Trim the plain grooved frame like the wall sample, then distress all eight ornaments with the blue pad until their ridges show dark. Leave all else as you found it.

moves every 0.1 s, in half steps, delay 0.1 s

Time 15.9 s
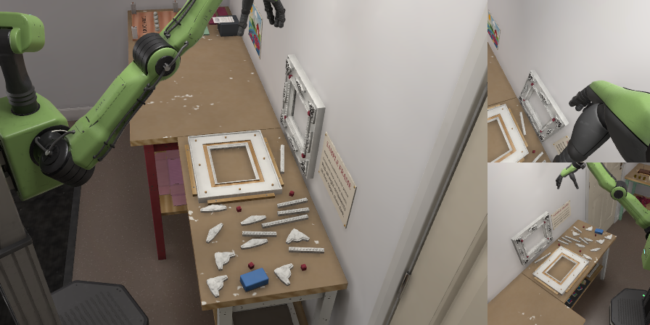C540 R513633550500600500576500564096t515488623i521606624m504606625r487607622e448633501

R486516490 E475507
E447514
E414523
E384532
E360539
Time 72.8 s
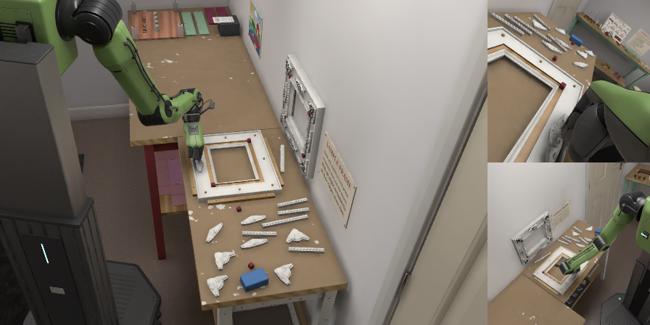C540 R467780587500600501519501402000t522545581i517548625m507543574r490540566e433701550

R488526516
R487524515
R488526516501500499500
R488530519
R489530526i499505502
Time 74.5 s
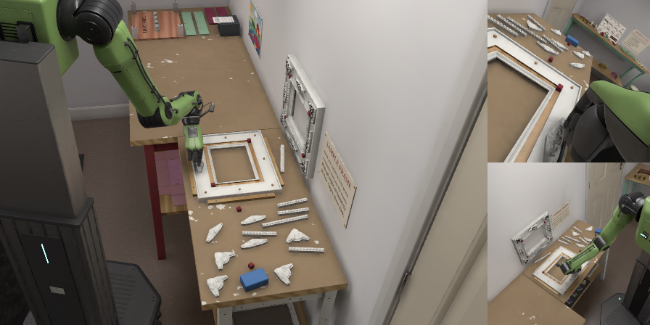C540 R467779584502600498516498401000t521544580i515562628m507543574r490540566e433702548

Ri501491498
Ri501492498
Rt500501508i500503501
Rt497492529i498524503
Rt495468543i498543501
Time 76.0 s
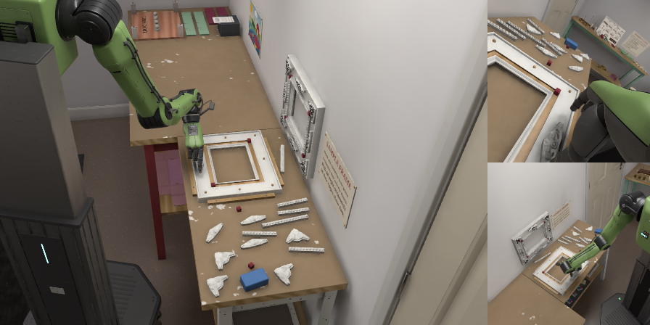C540 R469775583503600498519498402048t515505625i515592625m507543574r490540566e434701545

R540484493500480494500t500514500i500488500
R547492471494472497500t500513500i500490500
R553502457489468500500t500510500i500489500
R557508456489468500500t500509500i500488500
R561516460492468500500t500508500i500488500
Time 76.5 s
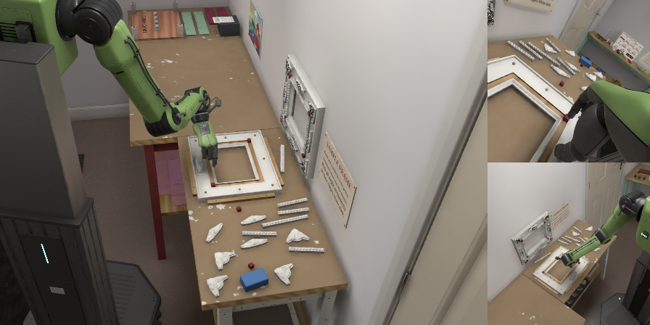C540 R483770574504600496539495408026t515519625i515577626m507543574r490540566e443699533

R562522465493470498500t500501499i500496499
R549532474496476498500t501506498i501492498m500500498r500500498
R529538484500484500500t500500499i500498500m499500500r500500501
R510530496500490500500t500505500i500494500r500500499
Rt500507499i500493499m500500498r500500498
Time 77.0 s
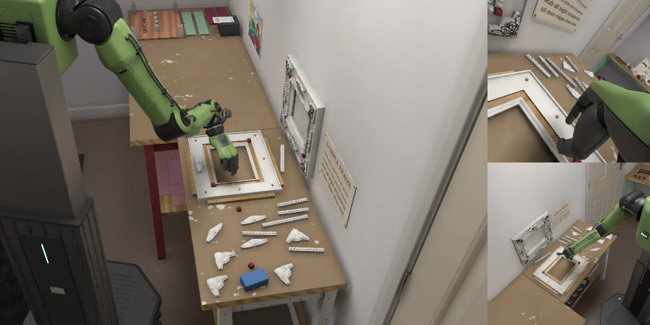C540 R497775564504600494557493418014t515526623i516566625m506543573r490540566e448696527

Rt500500501i499500500m500500501r500500501
Rt500499500i500499500r500500501
Rt500497501i500505501 B500500499
B501500490
B504500473
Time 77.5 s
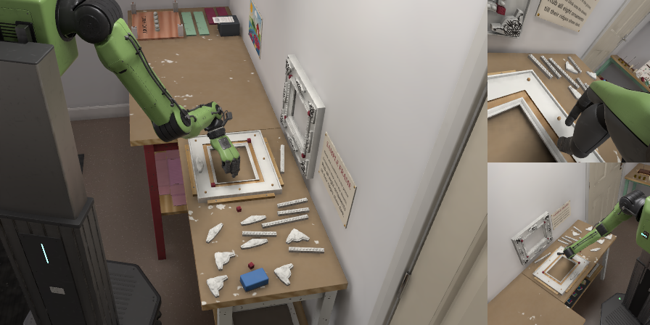C540 R497775564504600494558493419012t515527624i516565625m506543574r490540566e448696526

R491512508 B507500453
R493512507i499500500 B509500440
B509499435
B508499438
B507499449
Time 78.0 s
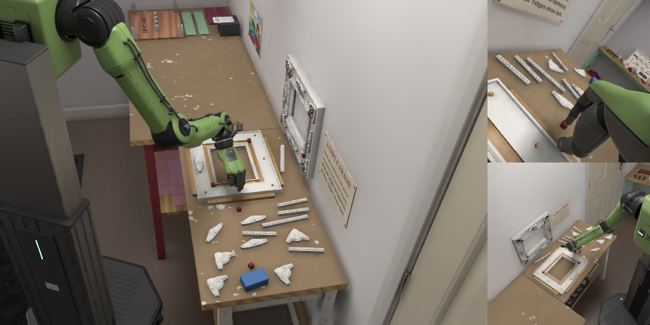C540 R504775542503600493542493409013t515527624i515566625m506543574r490540566e449696513

B505500467
B502500486
R494510517
hold
hold
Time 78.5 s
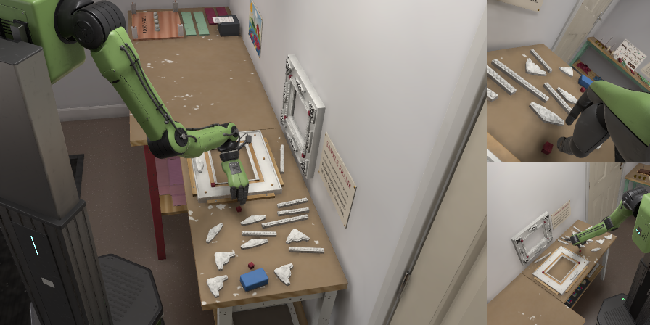C540 R505775532502600493534493406013t515527624i515566625m506543574r490540566e448696509

hold
R490514515500498500500
R488538523506494502500
R487560527512492503500
R489550524509494501500
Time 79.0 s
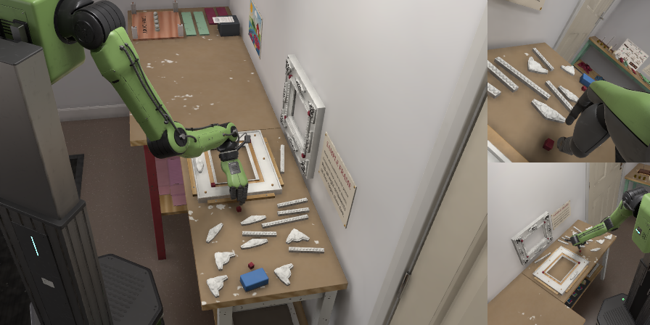C540 R504781534500600498537498407013t515527624i515566625m506543574r490540566e447697510

hold
hold
hold
R497514512500498500500
R501518510
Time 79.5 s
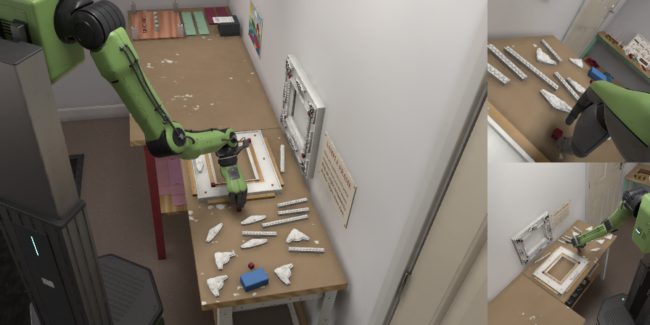C540 R504783534500600500539500408013t515527624i515566625m506543574r490540566e447697511

R501524510500498500500
R498528511502500501500
R495530511
R495526511502500501500
R495522511
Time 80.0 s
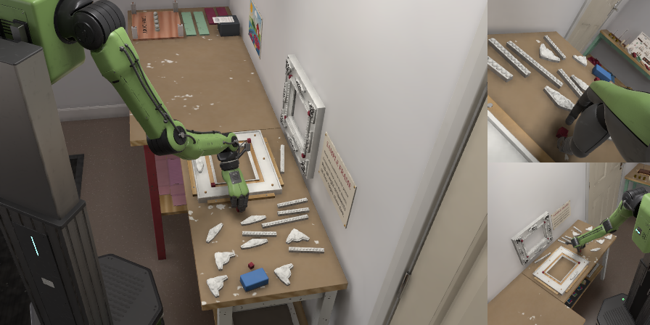C540 R505787534498600501539502408013t515527624i515566625m506543574r490540566e447697514

R495518511t500504500i500496500
Rt500505500
R496510514i501495500
Rt500504500i501495500
Rt500504500i501495500
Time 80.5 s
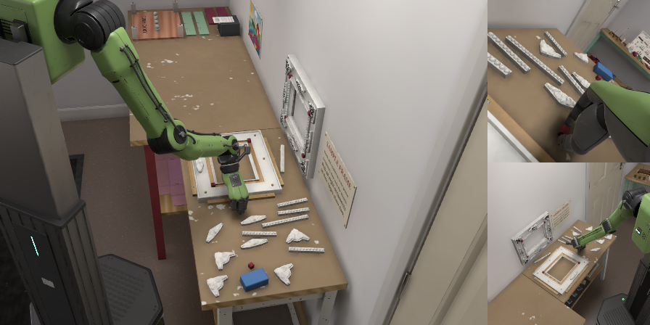C540 R505789533498600501539502408005t515532624i516561625m506543574r490540566e447698515

Rt500504500i500495500
Rt500501499i500498499
Rt500505498i500494498m500500498r500500499
Rt500508497i501492497m500500497r500500497
hold
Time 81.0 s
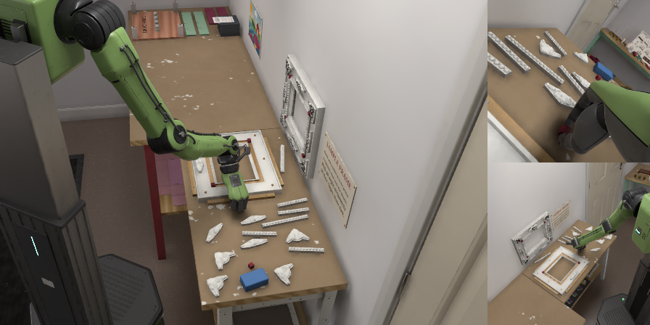C540 R505789533498600501539502408003t515533624i516558625m506543573r490540565e447698515

Rt501508498m500500497r500500497
Rm500500497r500500497
Rm500500497
Rm500500497r500500497
R497504519
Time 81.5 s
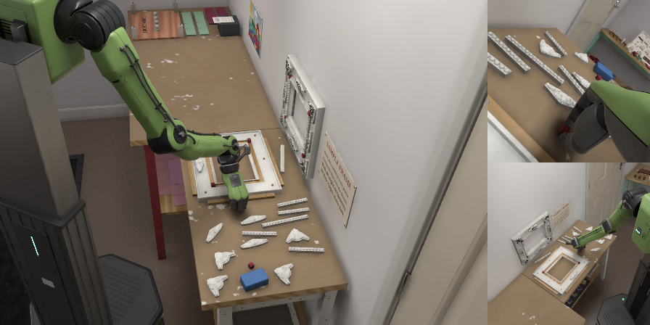C540 R505789533498600501539502408002t515534624i516558625m506544569r490540560e447698515

R497494519499496497500m500500497r500501497
R497480519498494496500
R495460518497490493500m500500497r500501498
R495444516495486492500
R501440503493478493500m500500497r500501499
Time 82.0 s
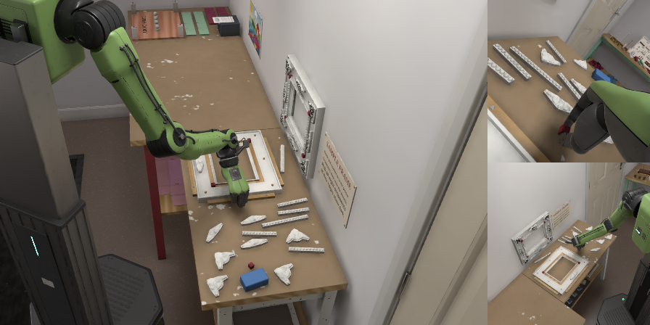C540 R505777534501600499546499411002t515534624i516558625m506544565r490542557e447696507

R511448490493472493500
R517474477494468494500
R518498471495464497500m500501499r500501499
R519512467494464498500
R519516467496464500500
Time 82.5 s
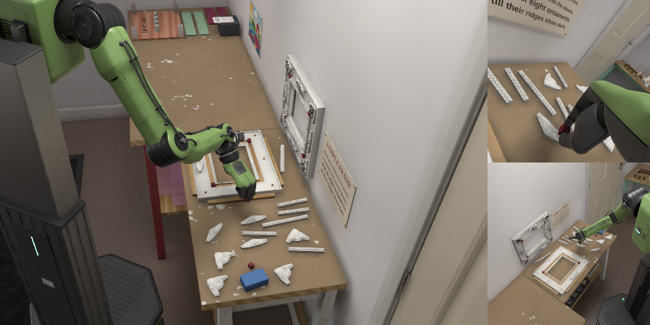C540 R511770526504600496568494427003t515534624i516558625m506545563r490543556e451689492

R516520470497470498500
R511522479498476499500
R502520494
hold
R489514510
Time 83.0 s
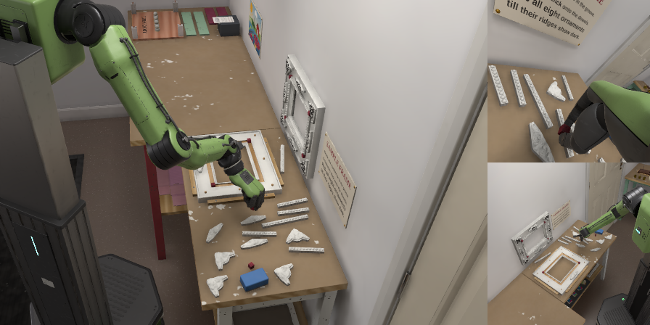C540 R516771519505600496579493440003t515534624i516558625m506545563r490543556e452684486

hold
hold
B499500505
B498500515
B496500528
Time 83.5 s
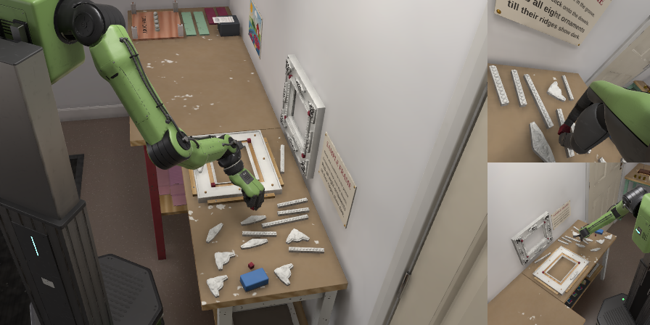C540 R516772522505600496581493441003t515534624i516558625m506545563r490543556e453684487

R490514512 B495500540
R489514512498498499500 B494500551
B493500560
R490514510 B492499567
B491499573
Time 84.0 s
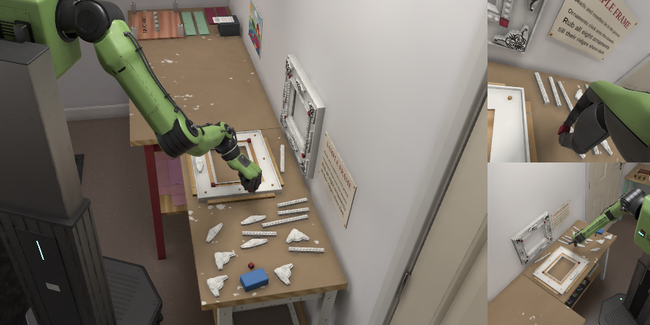C540 R513772547505600496590494457003t515534624i516558625m506545563r490543556e457684501

B490499578
B490499581
R485512507 B489499583
B489499583
R489514505 B490499581
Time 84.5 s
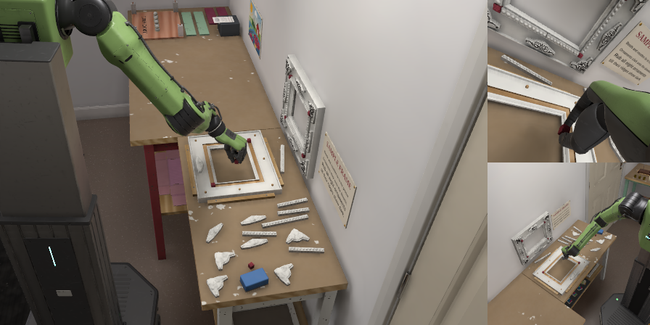C540 R497771584507600498599493485003t515534624i516558625m506545563r490543556e458685525

B491499578
B491499572
R517516504501500502500 B491499565
R517512500 B492500556
B494500548
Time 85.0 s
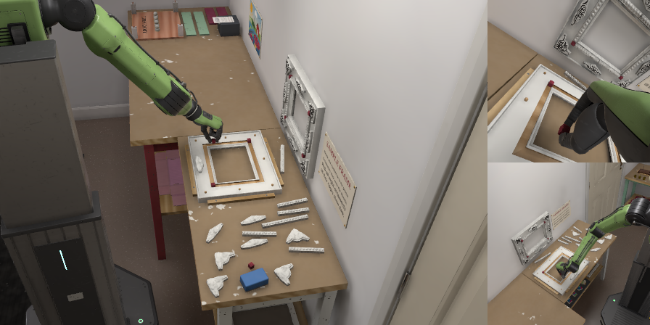C540 R479774611506600500599494509003t515534624i516558625m506545563r490543556e452686546

B496500539
R471492492 B497500527
B498500514
R473502487
hold
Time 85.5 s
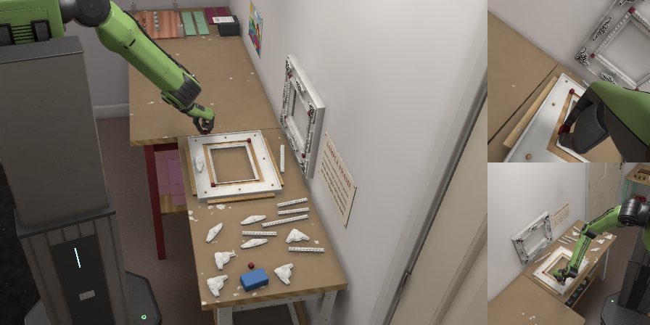C540 R470771619507600501598493518003t515534624i516558625m506545563r490543556e452684550

hold
hold
hold
hold
R481510497
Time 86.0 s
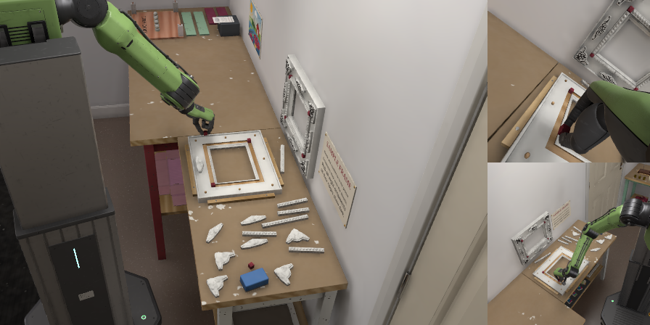C540 R471772619506600500598494518003t515534624i516558625m506545563r490543556e452684550

hold
hold
hold
R485540497498502502500
R484560493497502507500
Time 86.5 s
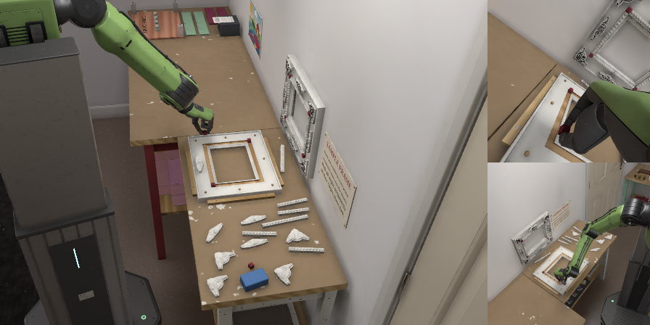C540 R471773618506600500598494518003t515534624i516558625m506545563r490543556e451685550

R482564491499502506500
R484552493499502504500
R485536497
hold
hold
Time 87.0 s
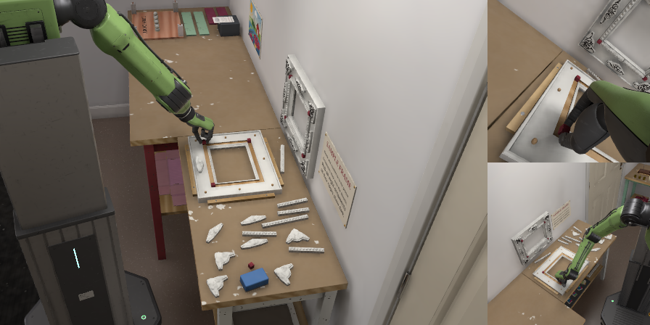C540 R470782617501600498599499516003t515534624i516558625m506545563r490543556e447689551

hold
R490516500502502500500
R492522499
R490526502502502500500
R488526502
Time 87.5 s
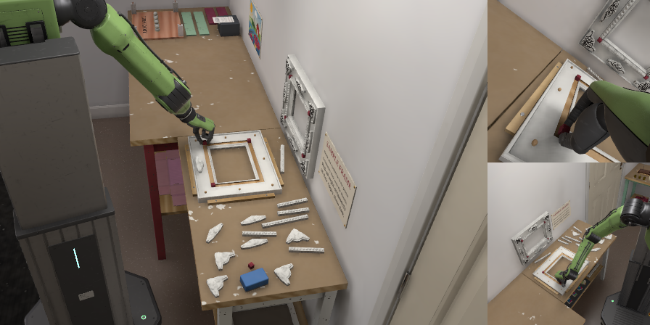C540 R471783617500600499599500515003t515534624i516558625m506545563r490543556e446689552

R486522501500500500500
R483518497
hold
R483514497
R484514501
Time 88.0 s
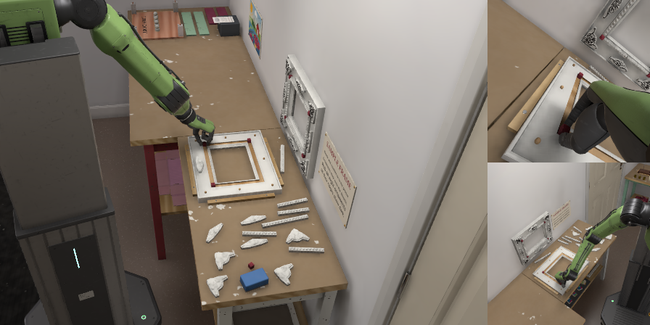C540 R470784617499600499599501515003t515534624i516559625m506545563r490543556e445690552

R484514503
R487514505
R487514505
hold
hold
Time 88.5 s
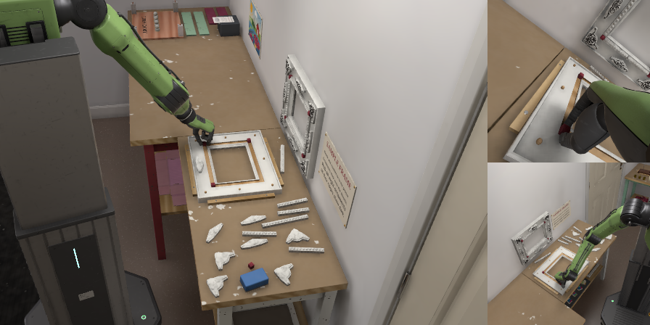C540 R470784618499600499599501515003t515534624i516559625m506545563r490543556e445690553

hold
Rt501506498
R488512500t501503499i501496499
Rt500499500i500501500
R489512498t500498500i500502500
Rt500497500i500503500
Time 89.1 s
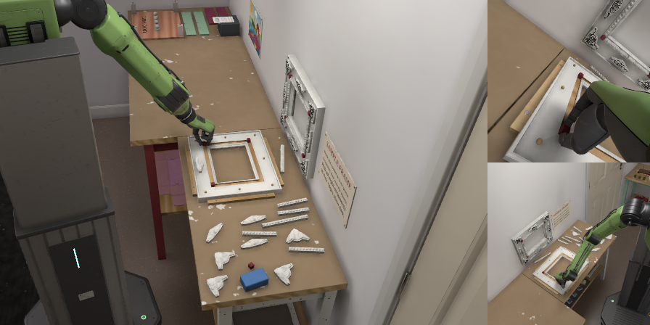C540 R470784618499600499599501515005t515533624i516560626m506545563r490543556e445690553

R487510498t500497500
Ri499502500
R488506500502500498500i499502500m500499505r500498504
R488498500501500496500m500499504r500499505
R486486499503500493500m500499508r500499506
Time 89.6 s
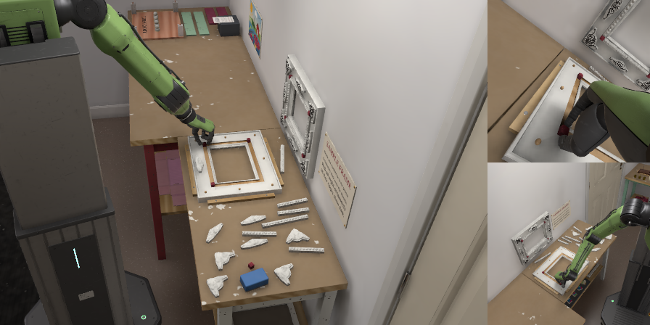C540 R470783618500600499599500515008t515530624i515563626m506544565r490542558e446689552

R486478499503500493500r500499506
R486488499m500500504r500499505
Rm500500502r500499504
Rm500500502
Rt500499501m500500502
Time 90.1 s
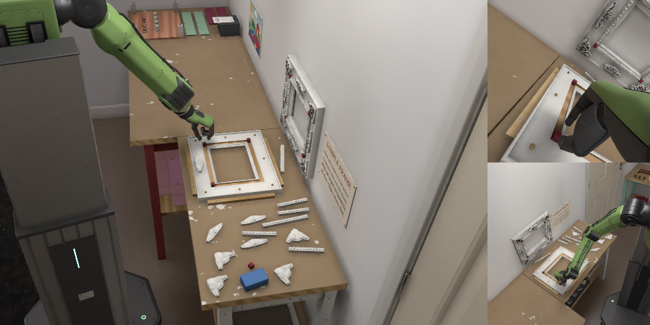C540 R470778618503600500599497515009t515530624i515564626m506543571r490541566e449687550

R486512501t500495501i500504500m500500502
R488502500502496498500t500487501i500513500m500500502
R490490500503492495500t500483500i500518500
R498482498503482495500
R508482497503472495500
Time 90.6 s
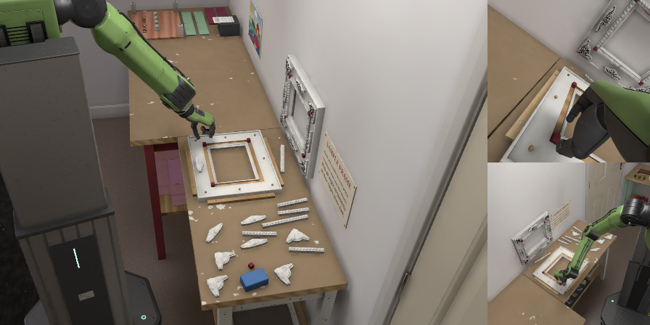C540 R471775618504600502598496519029t515517625i515578626m507543574r490540566e452684549

R515492495501466496500
R519504494502464498500
R521512492500464500500
R523512492500464500500
R523512490500464500500
